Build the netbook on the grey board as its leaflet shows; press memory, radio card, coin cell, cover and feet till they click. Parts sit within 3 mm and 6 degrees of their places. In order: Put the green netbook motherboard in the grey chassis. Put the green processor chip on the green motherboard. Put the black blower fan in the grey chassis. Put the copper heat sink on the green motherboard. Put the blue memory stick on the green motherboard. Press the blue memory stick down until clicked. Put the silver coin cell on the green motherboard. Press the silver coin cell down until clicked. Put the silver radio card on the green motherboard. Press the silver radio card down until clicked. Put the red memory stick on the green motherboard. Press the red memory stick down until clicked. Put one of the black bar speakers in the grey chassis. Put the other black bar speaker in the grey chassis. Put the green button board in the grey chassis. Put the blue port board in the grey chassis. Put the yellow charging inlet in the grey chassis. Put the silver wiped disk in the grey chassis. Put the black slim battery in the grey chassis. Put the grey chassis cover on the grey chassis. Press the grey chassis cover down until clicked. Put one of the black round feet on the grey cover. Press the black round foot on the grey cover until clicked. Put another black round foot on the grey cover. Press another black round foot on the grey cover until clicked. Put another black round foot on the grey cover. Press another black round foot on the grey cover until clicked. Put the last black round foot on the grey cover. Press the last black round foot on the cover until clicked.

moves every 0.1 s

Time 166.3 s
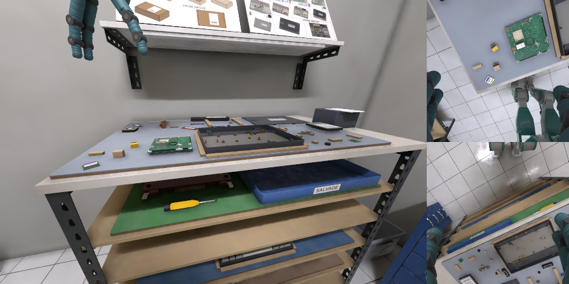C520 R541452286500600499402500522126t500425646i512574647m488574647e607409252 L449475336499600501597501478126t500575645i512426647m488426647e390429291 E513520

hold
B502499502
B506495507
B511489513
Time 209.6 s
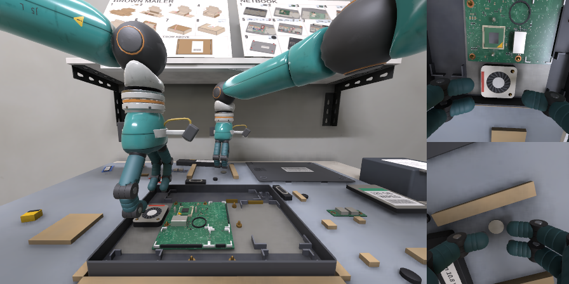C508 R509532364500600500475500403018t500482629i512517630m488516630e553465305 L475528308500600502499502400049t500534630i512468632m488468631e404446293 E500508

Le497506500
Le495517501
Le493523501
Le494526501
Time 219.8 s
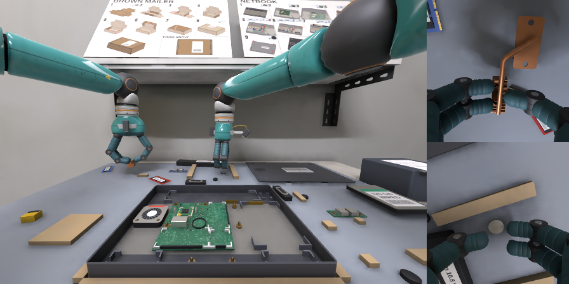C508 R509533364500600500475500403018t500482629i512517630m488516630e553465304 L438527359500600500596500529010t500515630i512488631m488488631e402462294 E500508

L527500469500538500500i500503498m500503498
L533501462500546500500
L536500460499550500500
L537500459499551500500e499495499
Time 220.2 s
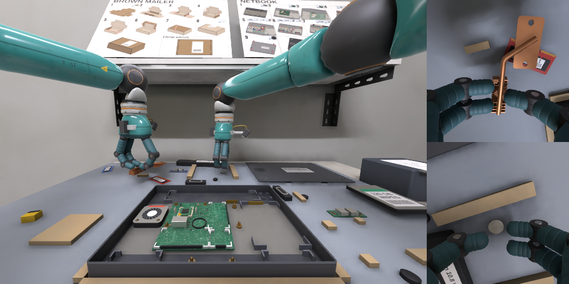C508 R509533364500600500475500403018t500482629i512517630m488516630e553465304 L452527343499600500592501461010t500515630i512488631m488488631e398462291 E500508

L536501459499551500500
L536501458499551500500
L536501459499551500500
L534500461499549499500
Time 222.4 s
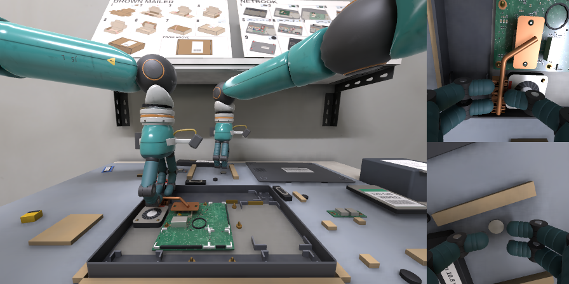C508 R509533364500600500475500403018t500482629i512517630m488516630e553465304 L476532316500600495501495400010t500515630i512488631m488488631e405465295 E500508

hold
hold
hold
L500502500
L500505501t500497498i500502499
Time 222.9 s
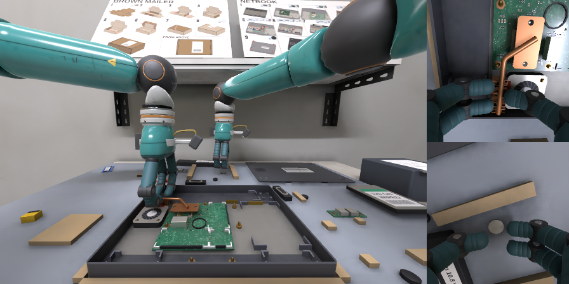C508 R509533364500600500475500403018t500482629i512517630m488516630e553465304 L476533316500600495500495400010t500515630i512488631m488488631e405465296 E500508

Lt500499500i500501500m500501500
Lt500501500i500499500m500499500
Lt500502500i500498500m500498500
Lt500504500i500496500m500496500
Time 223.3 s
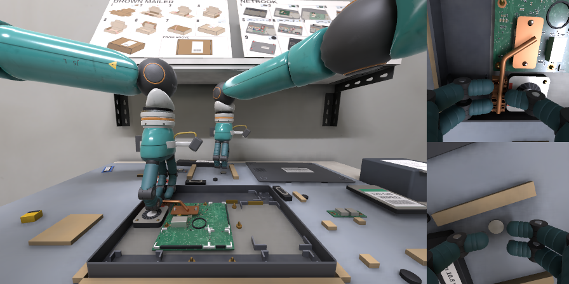C508 R509533364500600500475500403018t500482629i512517630m488516630e553465304 L476534316500600495500495400012t500516630i512487631m488487631e405465296 E500508

Li500495500m500495500
Lt500502499
hold
hold
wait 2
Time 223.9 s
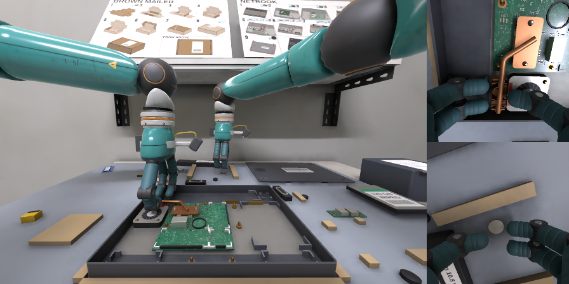C508 R509533364500600500475500403018t500482629i512517630m488516630e553465304 L476534316500600495500495400019t500519629i512483631m488483631e405465296 E500508

L500495500
L500489500
L501486499
L500487499
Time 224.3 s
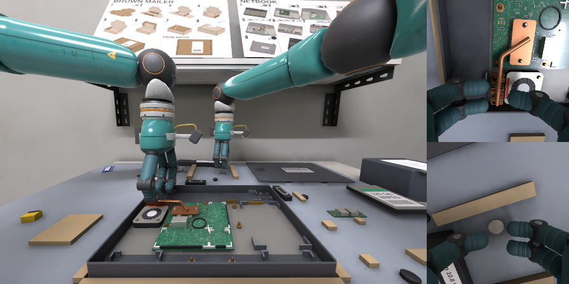C508 R509533364500600500475500403018t500482629i512517630m488516630e553465304 L476529316500600495500495400019t500519629i512483631m488483631e405464296 E500508

L500492500
L500497500
hold
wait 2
B500505500
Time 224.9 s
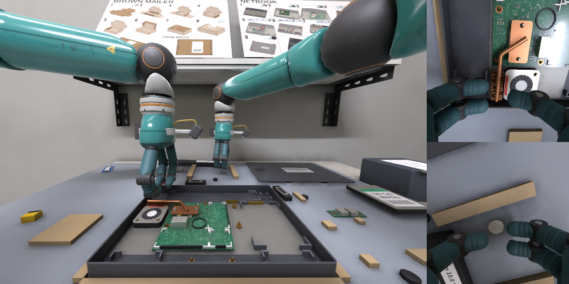C508 R509533364500600500475500403018t500482629i512517630m488516630e553465304 L476528316500600495500495400019t500519629i512483631m488483631e405462295 E500508

B500513500
B500521500
B500527500
B500529500
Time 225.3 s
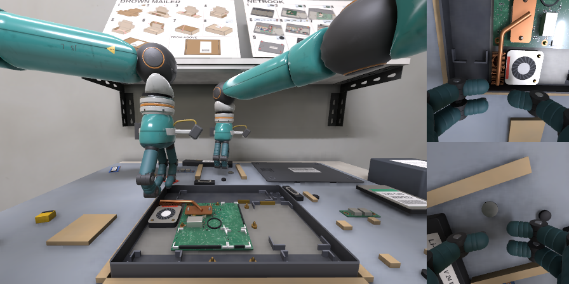C508 R509533364500600500475500403018t500482629i512517630m488516630e553465304 L476528316500600495500495400019t500519629i512483631m488483631e405462295 E500508

B500527500
B501522500
B501515500
hold
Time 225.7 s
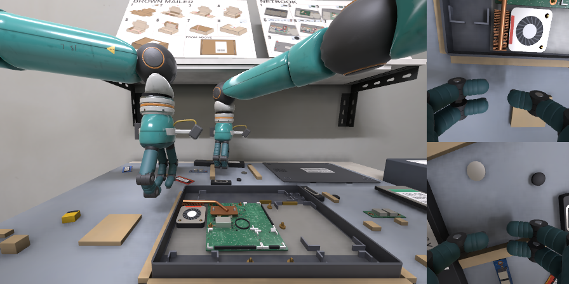C508 R509533364500600500475500403018t500482629i512517630m488516630e553465304 L476528316500600495500495400019t500519629i512483631m488483631e405462295 E500508

hold
hold
hold
hold
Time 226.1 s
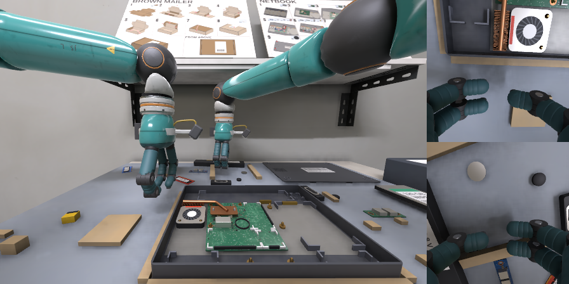C508 R509533364500600500475500403018t500482629i512517630m488516630e553465304 L476528316500600495500495400019t500519629i512483631m488483631e404463295 E500508

hold
hold
hold
R508500500 L496500505500495500500t500498500i500501500m500501500
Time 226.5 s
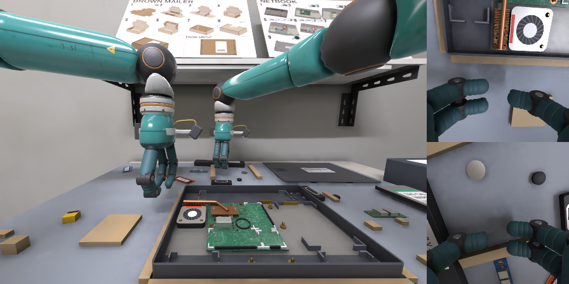C508 R509533364500600500475500403018t500482629i512517630m488516630e553465304 L476528316500600495501495400019t500519629i512483631m488483631e405463295 E500508

R517500500 L490501511500489501500
R530500500 L481502520501479501500
R538500499 L473503529501469502500
R535500499 L467504537501461502500
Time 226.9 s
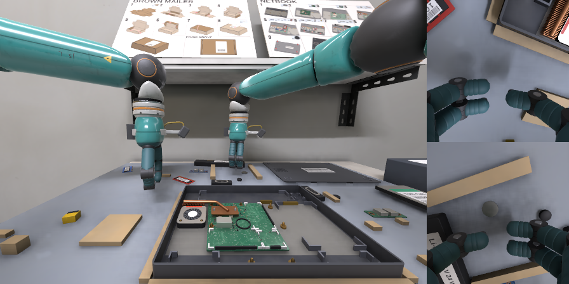C508 R522533364500600500475500403018t500482629i512517630m488516630e565464304 L467529326500600495536496407016t500517629i512484631m488484631e401463294 E500508

R523500500 L464504541501457502500
R511500500 L461504543502454502500
L460504542502455502500
L460504543502455502500
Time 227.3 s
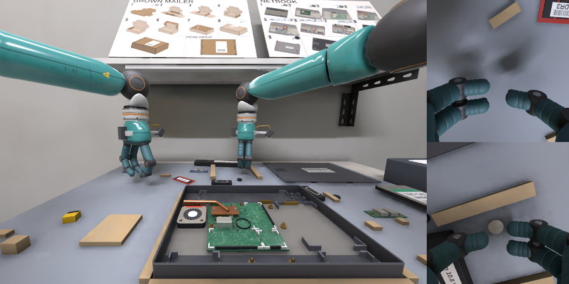C508 R526533364500600500475500403018t500482629i512517630m488516630e571464304 L450531344500600497586498450016t500517629i512484631m488484631e398464292 E500508

L461503543502455502500e505500503
L462503543502455501500
L462503543502455501500
L464504539502458501500
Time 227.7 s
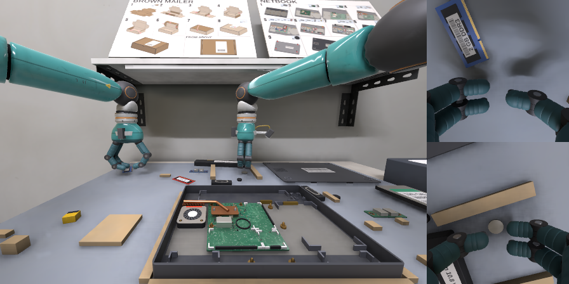C508 R526533364500600500475500403018t500482629i512517630m488516630e570464304 L433533362500600498599500514016t500517629i512484631m488484631e402465294 E500508

L469503534502464501500
L478502525502475501500
L487501515501485501500
L494500507501493501500
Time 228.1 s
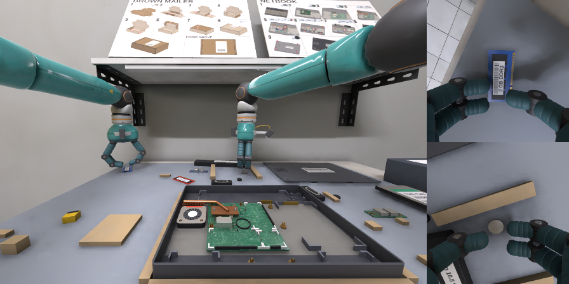C508 R526533364500600500475500403018t500482629i512517630m488516630e570464304 L425533371500600499589500546016t500517629i512484631m488484631e410467298 E500508

hold
hold
hold
L500505500500500500500
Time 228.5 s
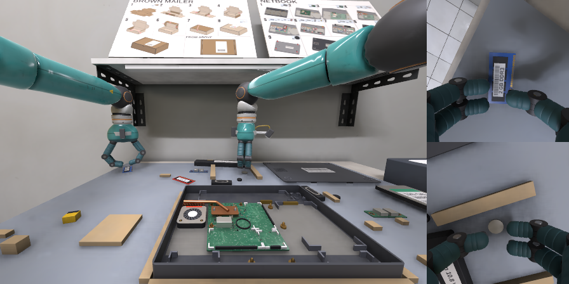C508 R526533364500600500475500403018t500482629i512517630m488516630e570464304 L425533372500600500589500547016t500517629i512484631m488484631e411467298 E500508

L500509500
L501511499
L501509500
hold
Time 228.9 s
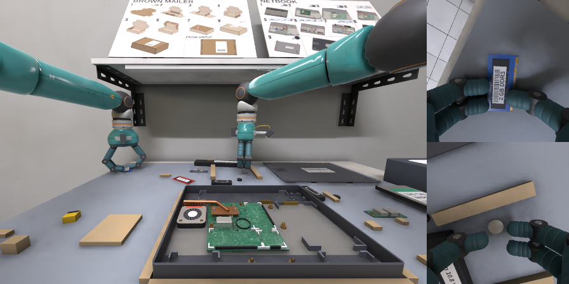C508 R526533364500600500475500403018t500482629i512517630m488516630e570464304 L425537372500600500588500547016t500517629i512484630m488484630e411469298 E500508

L500502500
hold
Lt500496500i500505500m500505500
hold
Li500505500
Lt500501500i500500501m500500501
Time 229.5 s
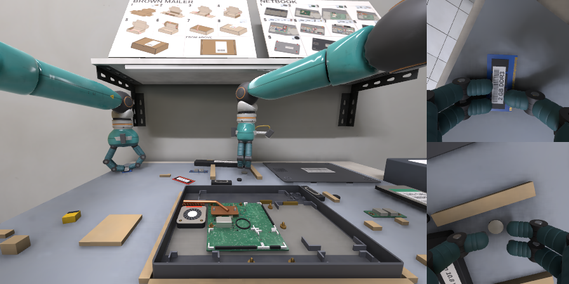C508 R526533364500600500475500403018t500482629i512517630m488516630e570464304 L425537372500600500588500547011t500515630i512487631m488487631e411469298 E500508

Lt500499499i500501499m500501499
Lt500497497i500503498m500503498
Lt500495497
hold
L500499500i500504499m500504499
L500495500
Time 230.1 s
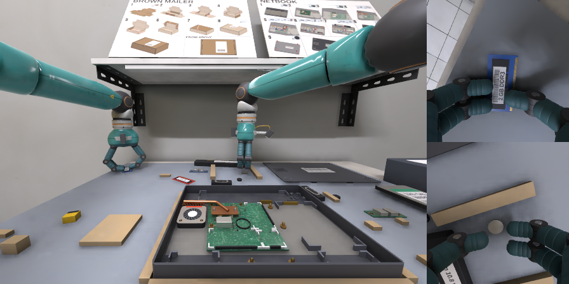C508 R526533364500600500475500403018t500482629i512517630m488516630e570464304 L425537372500600500588500547011t500515629i512487631m488487631e411469298 E500508

L507490498i500504498m500504498
L519487494
L528488491
L532489490
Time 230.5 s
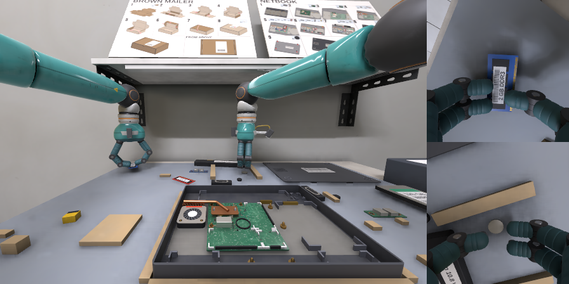C508 R526533364500600500475500403018t500482629i512517630m488516630e570464304 L434532369499600500588500547011t500515629i512487631m488487631e410467298 E500508

L530491491
L525492493499500500500
L516495495
hold
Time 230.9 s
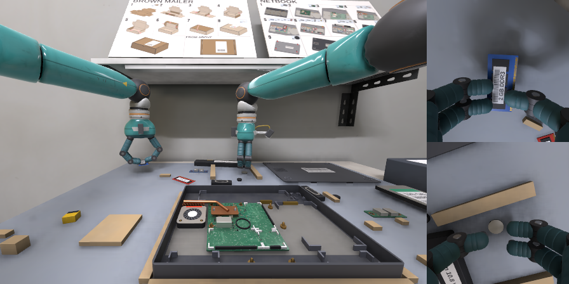C508 R526533364500600500475500403018t500482629i512517630m488516630e570464304 L443529366499600500588501547011t500515629i512487631m488487631e411465298 E500508

hold
hold
L505500495500504500500t500495498m500504498
L512500487500510500500t500496498
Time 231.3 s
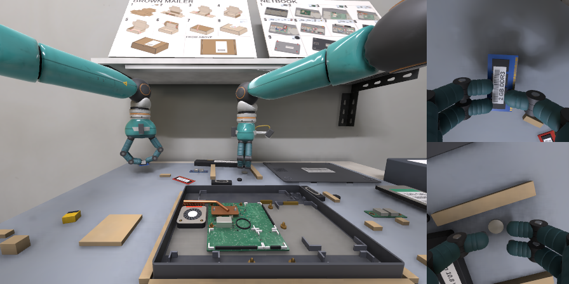C508 R526533364500600500475500403018t500482629i512517630m488516630e570464304 L444529365499600500590501543011t500515629i512487631m488487631e411464298 E500508

L521500476500520500500t500497499i500503499m500503499
L530500466500528500500
L538500459500534500500
L542500455499538500500i500502499m500502499e495495497
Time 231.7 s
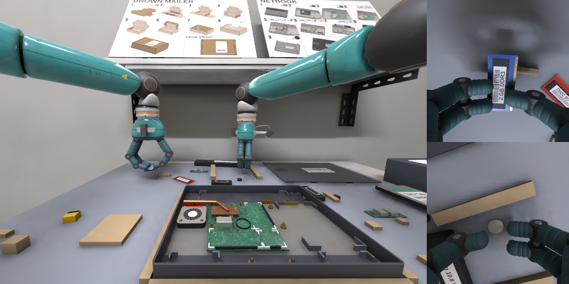C508 R526533364500600500475500403018t500482629i512517630m488516630e570464304 L458529350499600501600501501011t500516630i512487631m488487631e406463296 E500508

L542500453499540500500e500495500
L543500453499540499500e506497503
L543499453499539499500t500498499
L543499453499539500500
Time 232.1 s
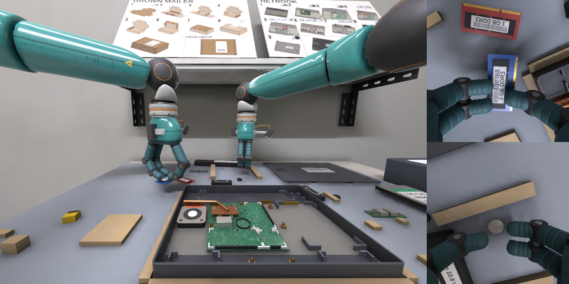C508 R526532364500600500475500403018t500482629i512517630m488516630e570464304 L476528329500600501583501445011t500516630i512487631m488487631e408462297 E500508

L543500453499539500500
L542500454499539500500
L542499454500539500500
L542500455500538500500
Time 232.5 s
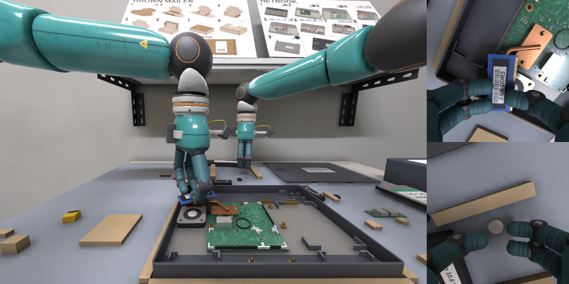C508 R526533364500600500475500403018t500482629i512517630m488516630e570464304 L494528309500600501539501408011t500516630i512487631m488487631e418463301 E500508

L539502458499536500500
L534504464499531500500e534501507
L522508477499520499500
L510512489500509499500
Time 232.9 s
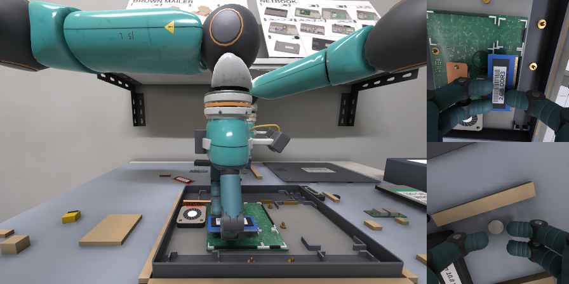C508 R526533364500600500475500403018t500482629i512517630m488516630e570464304 L507531296500600501501501400011t500516630i512487631m488487631e432464304 E500508

L502510497500503500500
hold
hold
hold
L500501500
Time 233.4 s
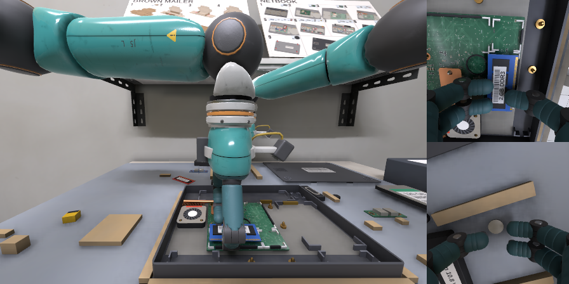C508 R526533364500600500475500403018t500482629i512517630m488516630e570464304 L507532296500600501500501400011t500516630i512487631m488487631e433465304 E500508

L500502499499499499500
hold
L500500500500500500500
hold
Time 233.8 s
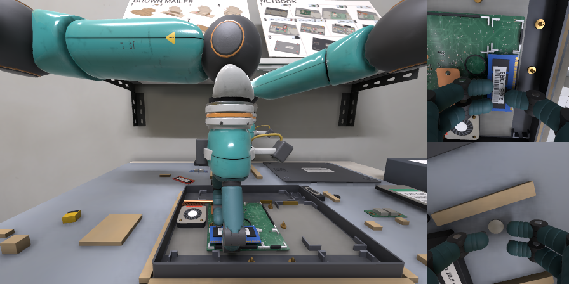C508 R526533364500600500475500403018t500482629i512517630m488516630e570464304 L507533296500600500500500400011t500516630i512487631m488487631e432466304 E500508

hold
Lt500499499i500501499m500501499
Lt500499500i500501500m500501500
Lt500502500i500498500m500498500
Lt500503500i500497500m500497500
Lt500505500i500494500m500494500
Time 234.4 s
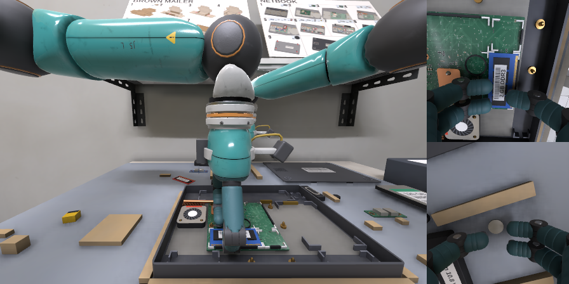C508 R526533364500600500475500403018t500482629i512517630m488516630e570464304 L507533296500600500500500400015t500518630i512486631m488486631e432466304 E500508

Lt500503500
Lm500497500
Lm500498500
L500497500
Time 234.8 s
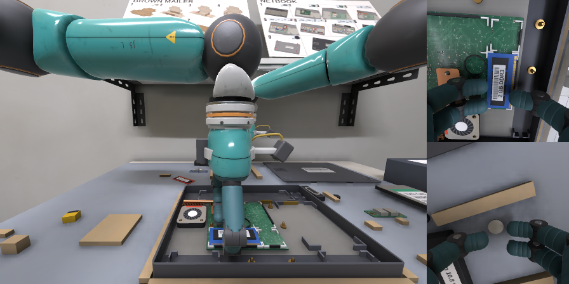C508 R526533364500600500475500403018t500482629i512517630m488516630e570464304 L507533296500600500500500400021t500520630i512482631m488482630e432466304 E500508

L500492500
L500487500t500507500i500492500m500492500
L500486500t500515502i500484503m500484503
L500489500t500517508i500477514m500477514
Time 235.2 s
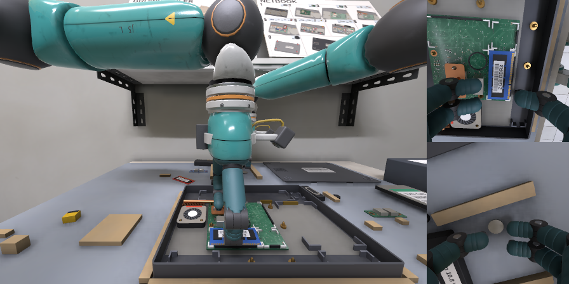C508 R526533364500600500475500403018t500482629i512517630m488516630e570464304 L507528296500600500500500400040t500529631i512472633m488472633e432463304 E500508

Lt500518515i500485514m500485514
Li500493509
L500500500t500506507i500496504m500496504
hold
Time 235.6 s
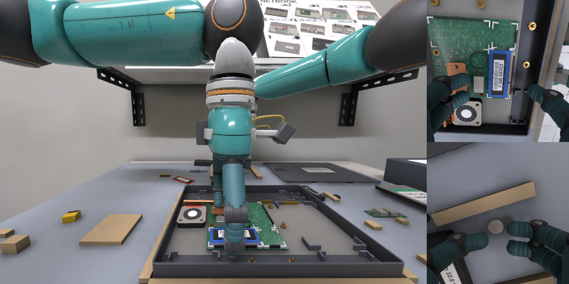C508 R526533364500600500475500403018t500482629i512517630m488516630e570464304 L507527296500600500500500400069t500544646i512458646m488458645e432462304 E500508

hold
Lt500501500
Lt500501500
L500499503502500500500
L502498508506500500500
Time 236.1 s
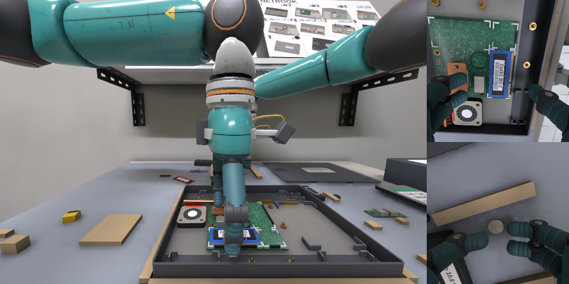C508 R526533364500600500475500403018t500482629i512517630m488516630e570464304 L507527296500600501500501400071t500545646i512456646m488457646e432462304 E500508

L503495515511500500500
L505493522516500500500
L505497521516500500500
L503507513510500500500
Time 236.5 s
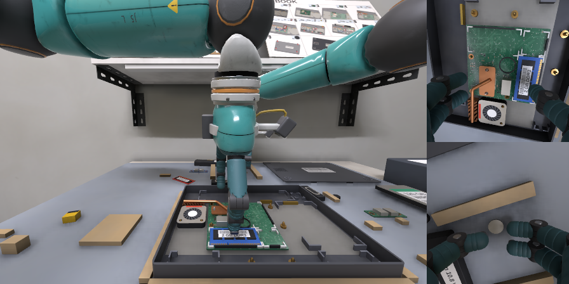C508 R526533364500600500475500403018t500482629i512517630m488516630e570464304 L509525304501598521501521402071t500545646i512456646m488457646e435458304 E500508

L501513506504500500500
L500514502
L500514501
L500517501
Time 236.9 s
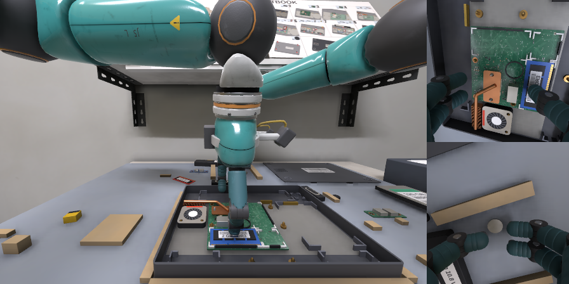C508 R526532364500600500475500403018t500482629i512517630m488516630e570464304 L509528306501597523500523403070t500544644i512456646m488457646e435460305 E500508

L500518502t500502501
hold
L500512504t500505502
L500503503t500506503
